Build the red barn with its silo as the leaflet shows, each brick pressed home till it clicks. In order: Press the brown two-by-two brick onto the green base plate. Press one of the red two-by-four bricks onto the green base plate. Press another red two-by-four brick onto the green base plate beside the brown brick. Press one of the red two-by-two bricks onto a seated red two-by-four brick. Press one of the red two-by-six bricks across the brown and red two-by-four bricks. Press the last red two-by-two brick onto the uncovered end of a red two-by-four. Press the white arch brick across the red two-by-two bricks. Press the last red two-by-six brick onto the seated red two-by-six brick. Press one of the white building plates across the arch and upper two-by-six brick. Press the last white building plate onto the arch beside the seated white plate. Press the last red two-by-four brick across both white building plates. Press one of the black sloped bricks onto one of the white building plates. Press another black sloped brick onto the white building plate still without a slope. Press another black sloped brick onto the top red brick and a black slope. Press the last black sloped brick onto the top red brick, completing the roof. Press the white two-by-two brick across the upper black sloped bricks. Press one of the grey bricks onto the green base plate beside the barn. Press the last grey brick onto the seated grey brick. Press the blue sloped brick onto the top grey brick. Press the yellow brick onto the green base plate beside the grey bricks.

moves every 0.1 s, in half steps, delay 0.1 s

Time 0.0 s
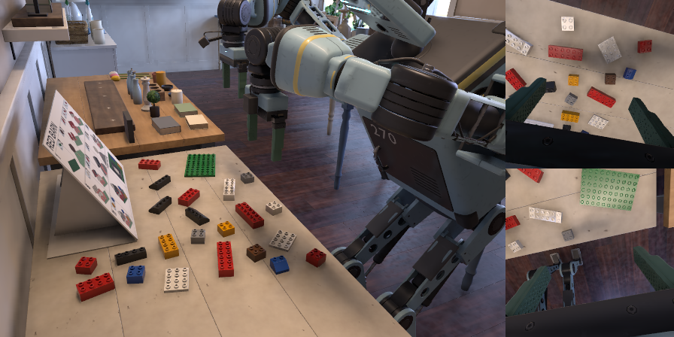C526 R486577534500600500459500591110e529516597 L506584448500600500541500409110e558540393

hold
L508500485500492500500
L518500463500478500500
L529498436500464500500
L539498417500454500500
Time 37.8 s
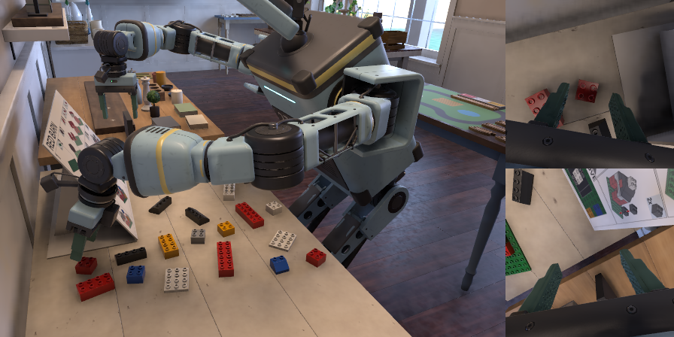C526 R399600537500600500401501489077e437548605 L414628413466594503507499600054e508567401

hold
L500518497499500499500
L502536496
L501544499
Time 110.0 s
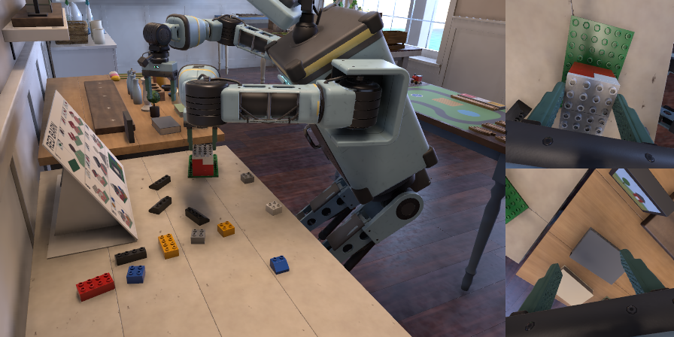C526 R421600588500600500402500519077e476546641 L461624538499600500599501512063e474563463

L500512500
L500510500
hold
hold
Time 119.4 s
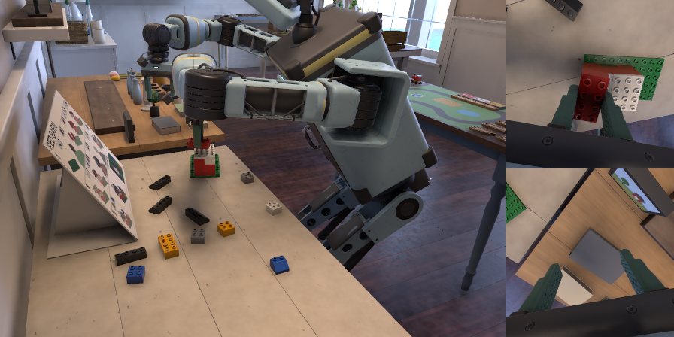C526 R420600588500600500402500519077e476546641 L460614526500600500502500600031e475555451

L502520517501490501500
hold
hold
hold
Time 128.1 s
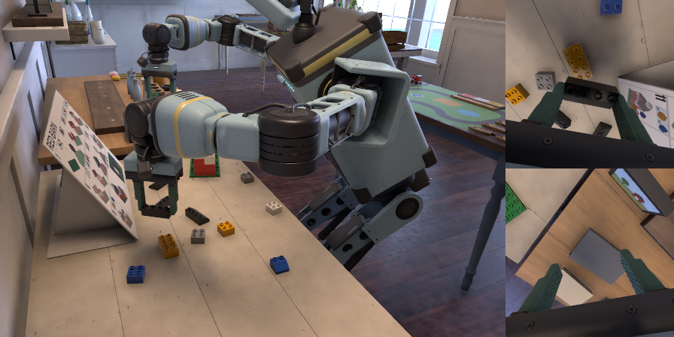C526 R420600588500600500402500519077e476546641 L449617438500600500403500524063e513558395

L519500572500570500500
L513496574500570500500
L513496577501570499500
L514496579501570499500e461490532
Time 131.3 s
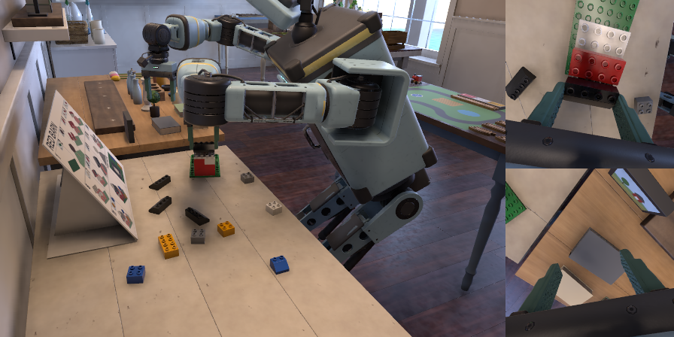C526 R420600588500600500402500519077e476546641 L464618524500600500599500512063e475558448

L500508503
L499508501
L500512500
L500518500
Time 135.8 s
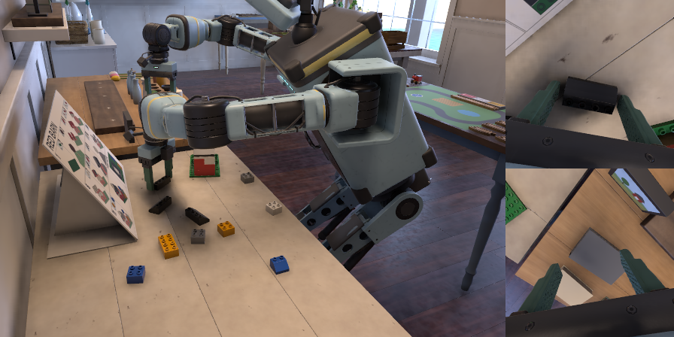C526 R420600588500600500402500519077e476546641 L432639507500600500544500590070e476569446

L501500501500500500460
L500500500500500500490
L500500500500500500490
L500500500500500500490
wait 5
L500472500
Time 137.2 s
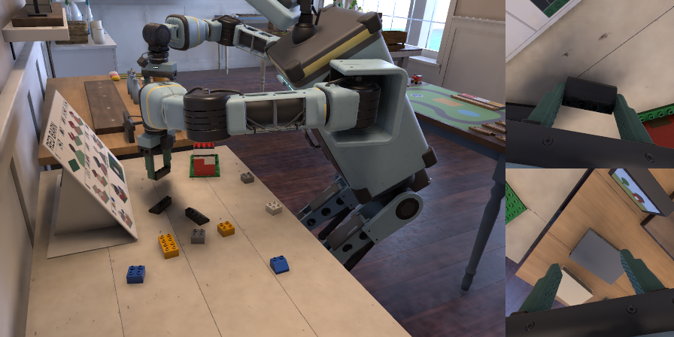C526 R420600588500600500402500519077e476546641 L433628507500600500545500589063e476564445

L552438561499550499500
L563456573499560499500
L565464579500562497500
L566466580501564499500
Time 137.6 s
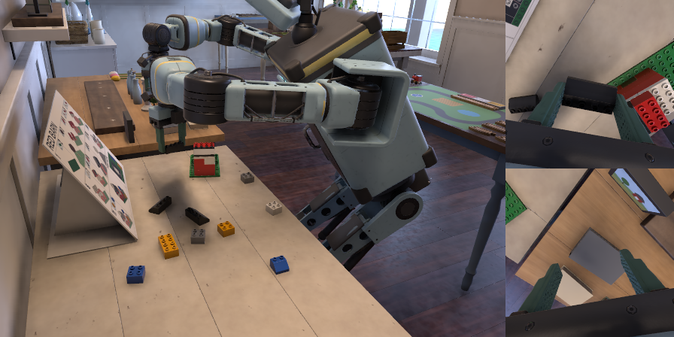C526 R420600588500600500402500519077e476546641 L443614519500600500572501570063e475556450

L567470577500564500500
L563484570500558500500e497484554
L552500561500550500500
L533522540501534499500
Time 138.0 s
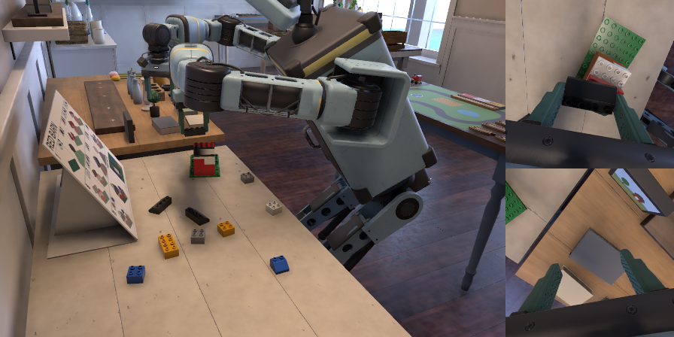C526 R420600588500600500402500519077e476546641 L457608535500600499595500530063e474553461

L517538519501516499500
L505528506
hold
L500502500500500500500
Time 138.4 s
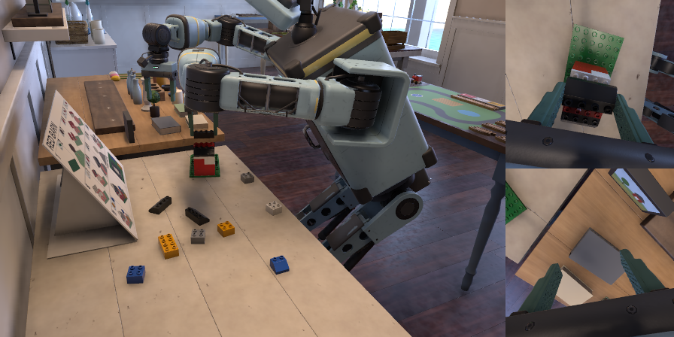C526 R420600588500600500402500519077e476546641 L462613541500600500599500514063e474556466

hold
hold
L499504499501502501500
L499510499500506503500
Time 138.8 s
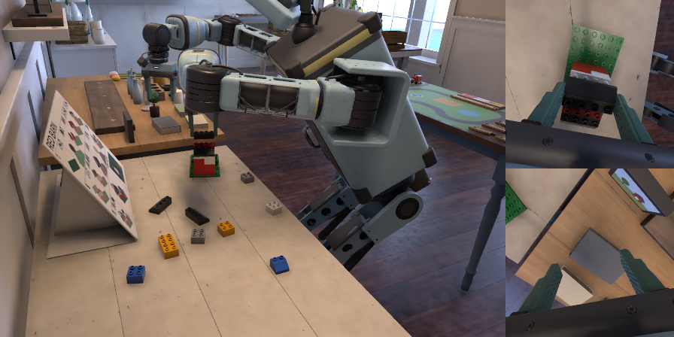C526 R420600588500600500402500519077e476546641 L462614541500600500599500514063e474556466

L500520497
L501524499
L500520497
L499514496
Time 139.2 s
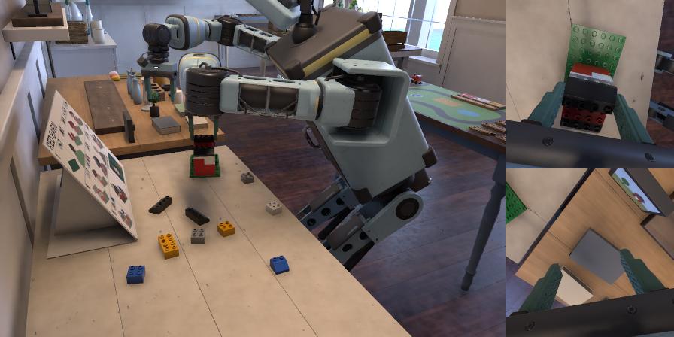C526 R420600588500600500402500519077e476546641 L462617541499600500599501511063e474558465

L500510497
L501508499
L500512500
L500516500
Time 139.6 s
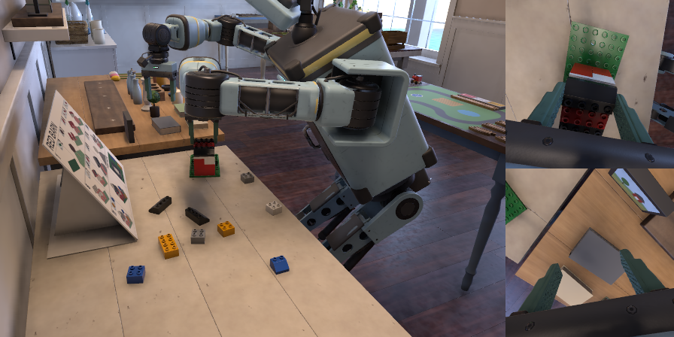C526 R420600588500600500402500519077e476546641 L462620540499600500599501511063e473559465

L500522500
L500532500
L500534500500500500500
L500534500
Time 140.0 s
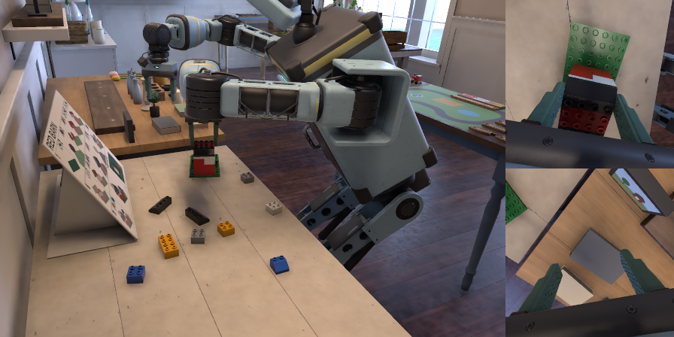C526 R420600588500600500402500519077e476546641 L462621540499600500599501511063e473560465

L500520500
L500508500
L500504500
hold
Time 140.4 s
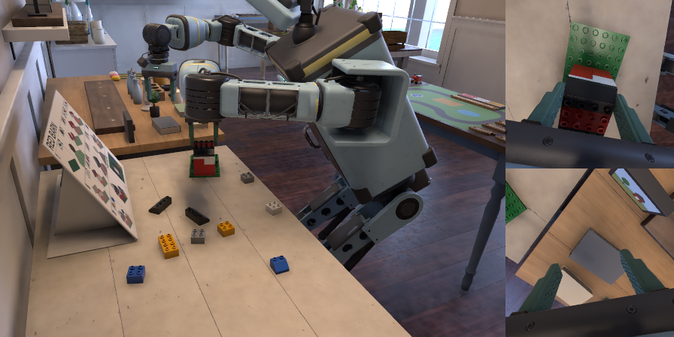C526 R420600588500600500402500519077e476546641 L462621540499600500599501511063e473560465

hold
hold
L500504500500500500515
hold
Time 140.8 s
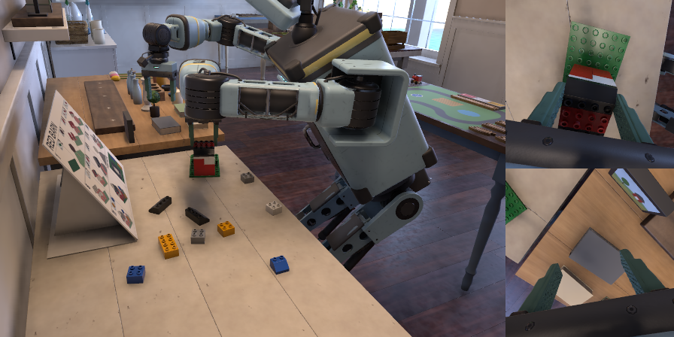C526 R420600588500600500402500519077e476546641 L462621540499600500599501511063e473560465

hold
hold
L500496500
L500474497
L500450492500502500500
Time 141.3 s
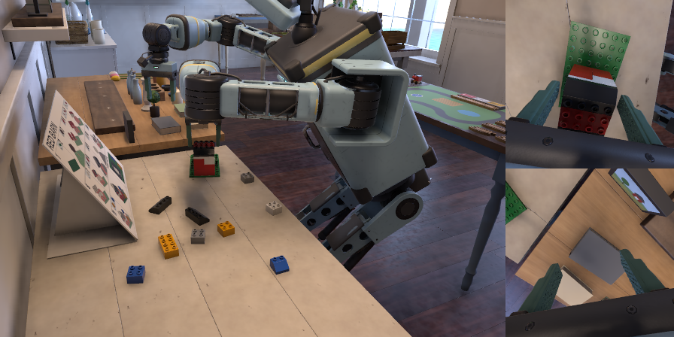C526 R420600588500600500402500519077e476546641 L462622540499600500599501511078e473560465

L501444475500510500500
L503458452500518500500
L504484427500526500500
L505508410499532499509
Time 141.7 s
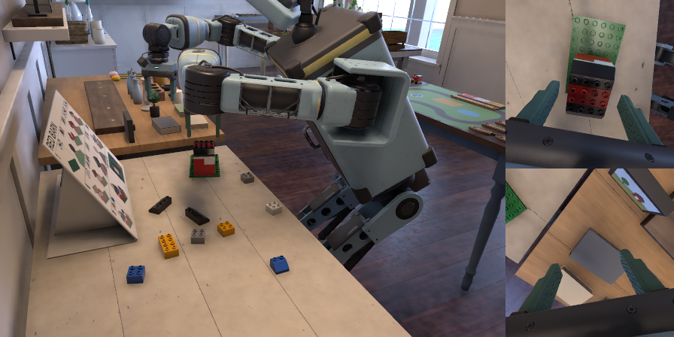C526 R420600588500600500402500519077e476546641 L462611535499600500600501504078e474555459

L505522401499536499500
L507526400500536500500
L507528400500536500500e532510404
L505528401499536499500
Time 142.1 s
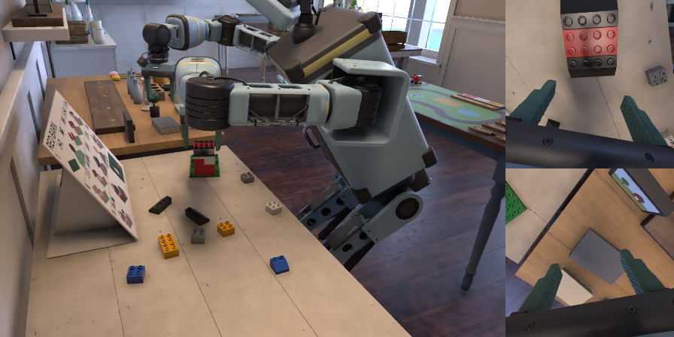C526 R420600588500600500402500519077e476546641 L463615514499600500598501479087e478558439

L504526400499536499500
L504526400499536499500
L505526401500536500500
L507526403500534500500
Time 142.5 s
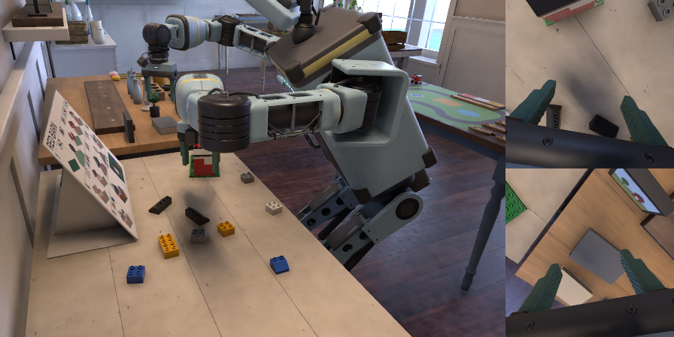C526 R420600588500600500402500519077e476546641 L464621493500600500589501454087e487561420

L505526401499534499500e562506428
L505524407499534499500e562502437
L503520425499528501500
L503516444499520501500
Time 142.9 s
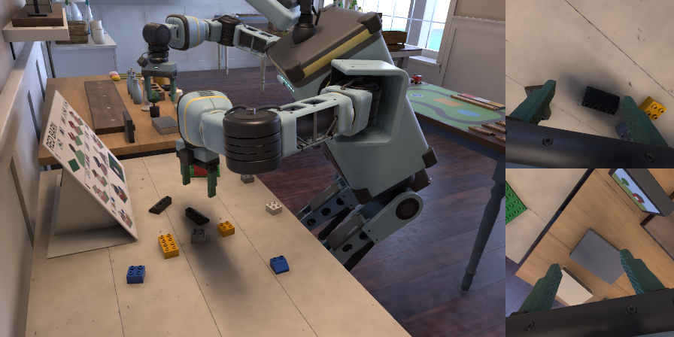C526 R420600588500600500402500519077e476546641 L466626472500600500574500433087e500563404

L502508472500512500500
L500502492
hold
hold
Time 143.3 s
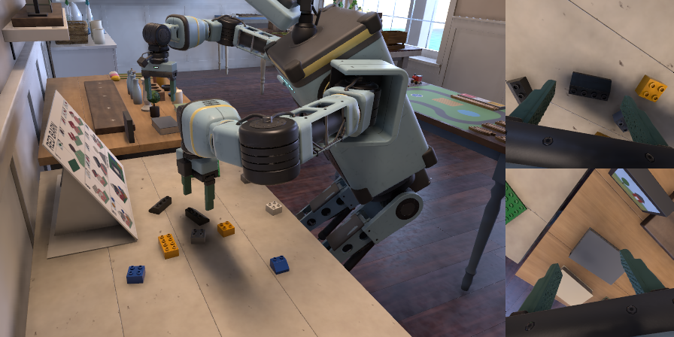C526 R420600588500600500402500519077e476546641 L466628465500600500567500425087e506564399

L496518496
L495536491500498500500
L498544491
L499540496
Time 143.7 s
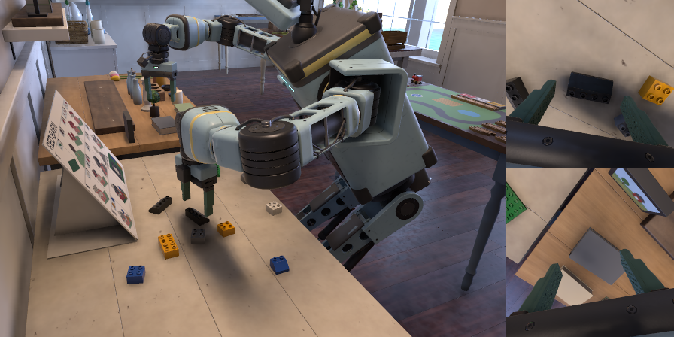C526 R420600588500600500402500519077e476546641 L466633463500600500567500426087e506566399

L499530499
L499520501
L500510500
hold
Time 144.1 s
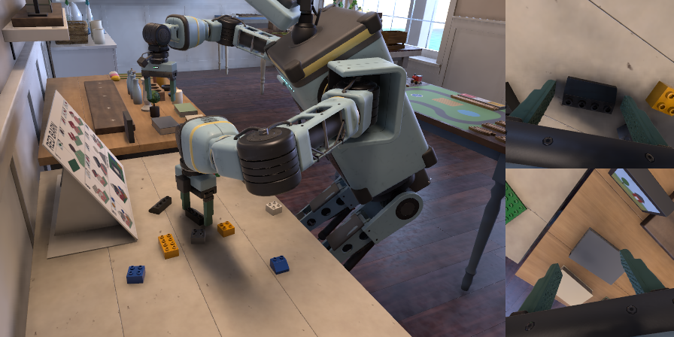C526 R420600588500600500402500519077e476546641 L465639463500600500567500426087e506569400

hold
L500500500500500500460
L500500500500500500460
L500500500500500500460
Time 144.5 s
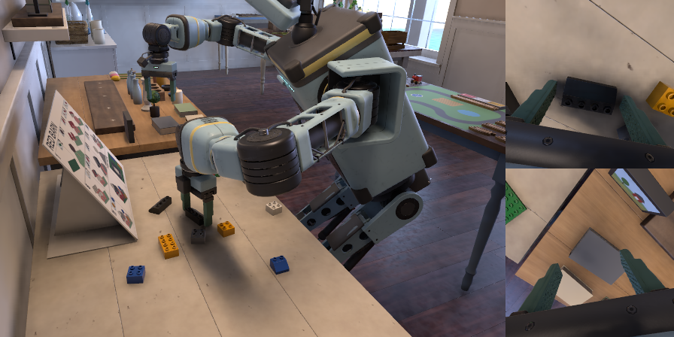C526 R420600588500600500402500519077e476546641 L465639463500600500567500426077e506569400

L500500500500500500460
L500500500500500500490
L500500500500500500490
L500500500500500500490
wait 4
L500472508500496500500
L499444523500492500500e484470512
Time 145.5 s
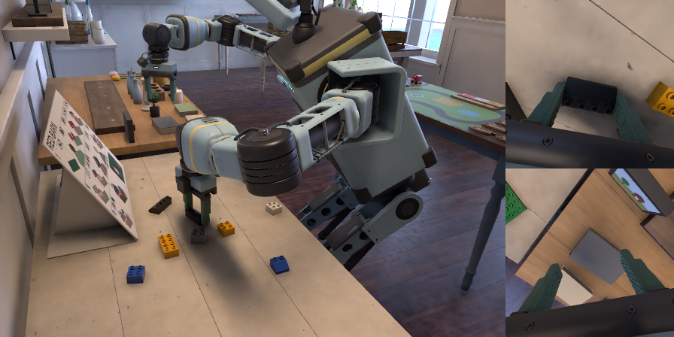C526 R420600588500600500402500519077e476546641 L465639463500600500567500426063e506569400

L497436554499482499500
L497446581499470499500
L495456599500464500500
L496464603500462500500
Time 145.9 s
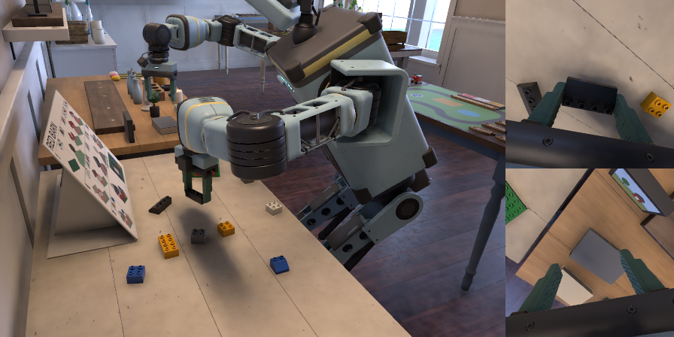C526 R420600588500600500402500519077e476546641 L465627474500600500577500436063e499564406

L496468606500462500500e436482581
L497468607500462500500e441478587
L496468606500462500500e448478592
L494466607501460501500
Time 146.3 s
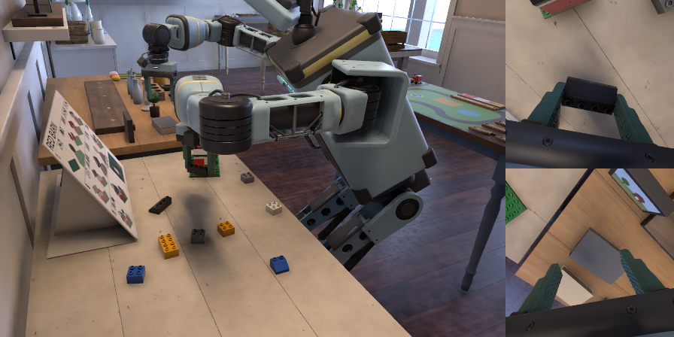C526 R420600588500600500402500519077e476546641 L464620496500600499592500460063e485560423

L496468606503460500500
L496470606501462499500
L496472603500464500500
L495478596499466501500
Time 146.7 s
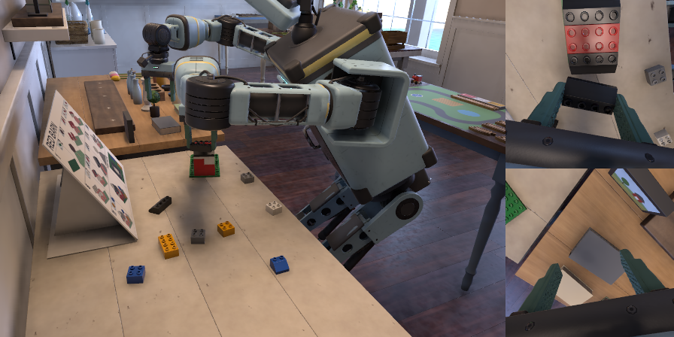C526 R420600588500600500402500519077e476546641 L463613519501600500599499488063e477556444

L496498571501474501500
L498518542501484501500
L499518517
L500506506500498500500
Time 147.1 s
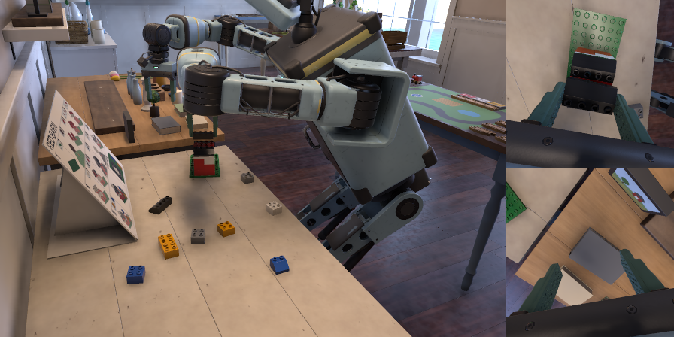C526 R420600588500600500402500519077e476546641 L462612535500600500600500507063e474556459

L500500500
hold
hold
hold
L501506504501498501500
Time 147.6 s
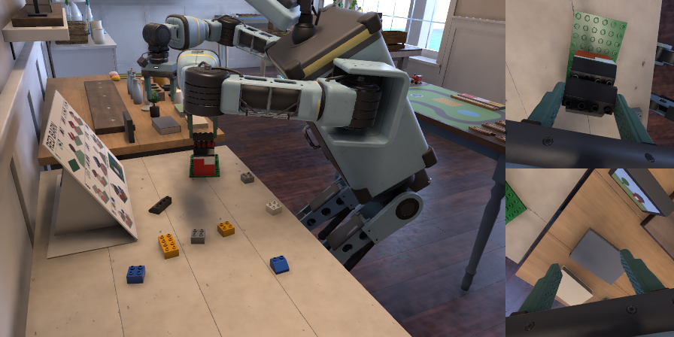C526 R420600588500600500402500519077e476546641 L462613535500600500600500508063e474556460

L501510507500496503500
L503512506500496503500
L501512501
L500514500
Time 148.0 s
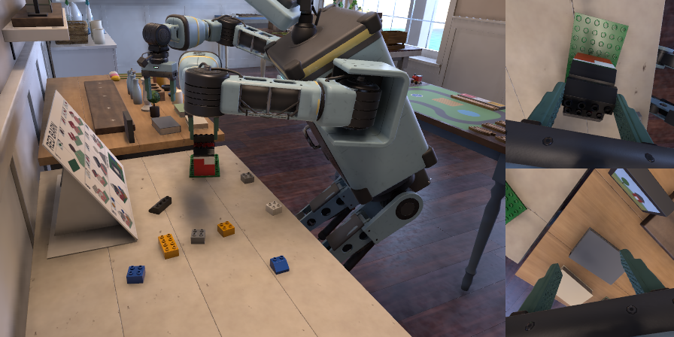C526 R420600588500600500402500519077e476546641 L462615536498600500599502511063e474557461

L499518499
L500522500
L500532500
L500536500
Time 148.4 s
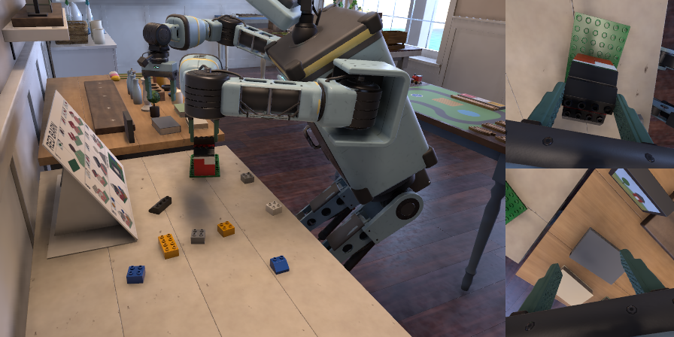C526 R420600588500600500402500519077e476546641 L462616536498600500599502511063e474558461

hold
L500522500
L500508500
L500506500
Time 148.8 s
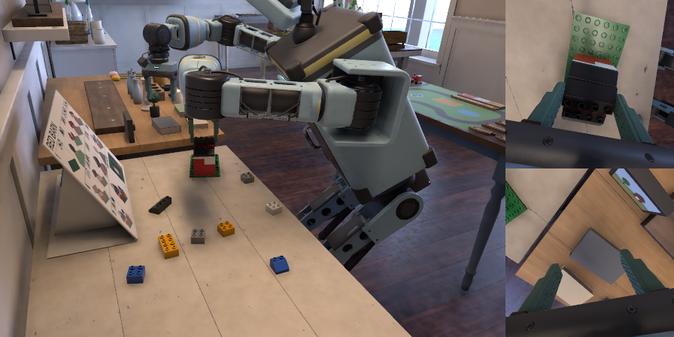C526 R420600588500600500402500519077e476546641 L462617536499600500599501511063e474558461

hold
hold
hold
L500506500499500501515
hold
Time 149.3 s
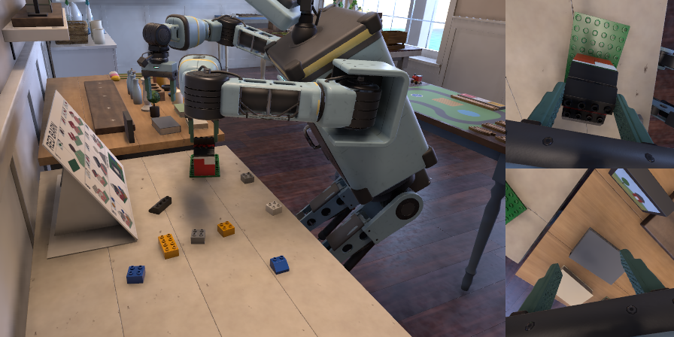C526 R420600588500600500402500519077e476546641 L462617536499600500599501511063e474558461

hold
hold
L500494500
L500472497e501478499
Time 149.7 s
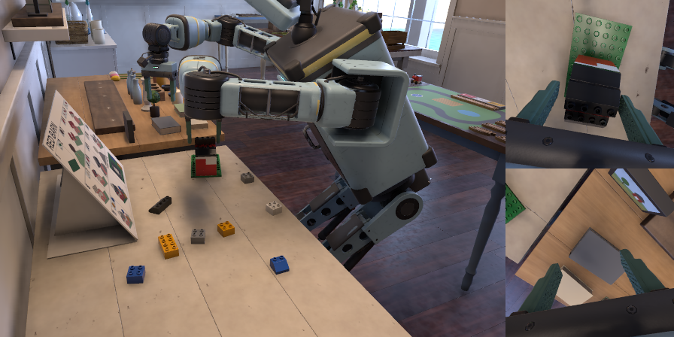C526 R420600588500600500402500519077e476546641 L462617536498600500599502511078e474559461

L496450493500496500500e503466492
L490448477500486500500
L483464457501476499500
L475492434501466499500
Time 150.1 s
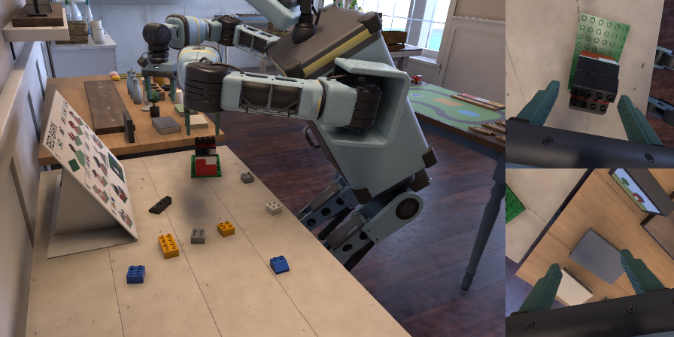C526 R420600588500600500402500519077e476546641 L461609534498600500599502515078e474553459

L469520418500458500509
L465536410499452499500
L467538409500452497500
L467538409501452499500
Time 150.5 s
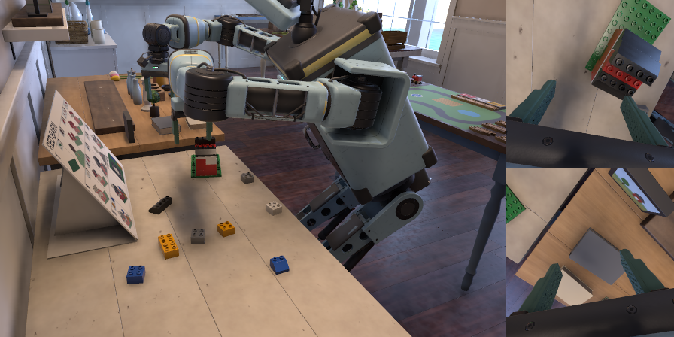C526 R420600588500600500402500519077e476546641 L455611518499600500590501544087e477555444

L465538410500452500500
L465538410500452500500
L465538410500452500500e526516445
L467538412500452500500e527512449
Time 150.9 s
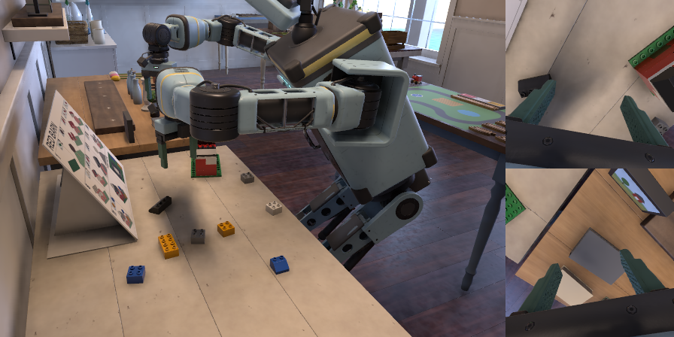C526 R420600588500600500402500519077e476546641 L448620498500600500569500573087e482560430

L469536415500456500500
L475528431500464500500
L482522449499474499500
L489510475500486500500
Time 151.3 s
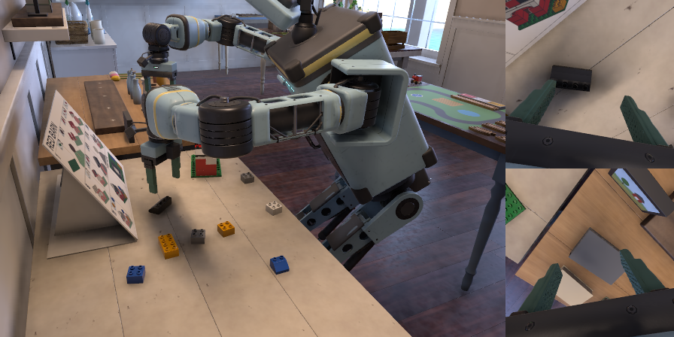C526 R420600588500600500402500519077e476546641 L442627481500600500542500591087e487563420

hold
L500500500
hold
L499504499
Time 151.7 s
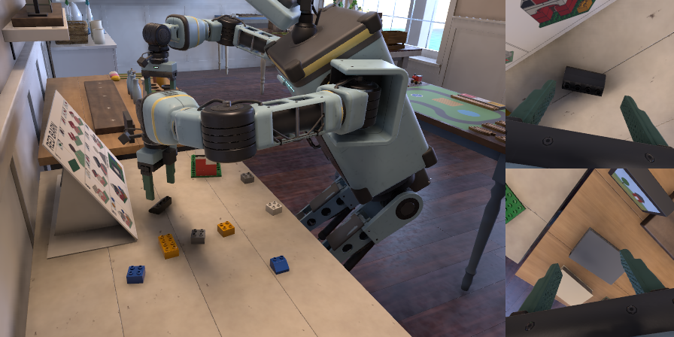C526 R420600588500600500402500519077e476546641 L440628477500600501536499593087e488563418

L496518493
L496532487
L498540489
L497538494
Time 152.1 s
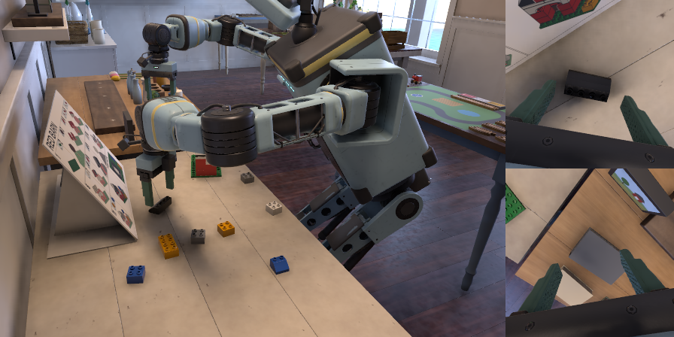C526 R420600588500600500402500519077e476546641 L440633475500600500536500593087e489565418

L499530499
L500520500
hold
L500504500
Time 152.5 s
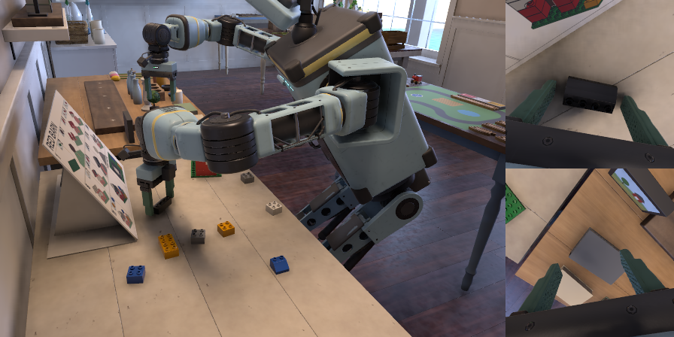C526 R420600588500600500402500519077e476546641 L440639475500600500536500593087e489569418

hold
L500500500500500500460
L500500500500500500460
L500500500500500500460
L500500500499500501460
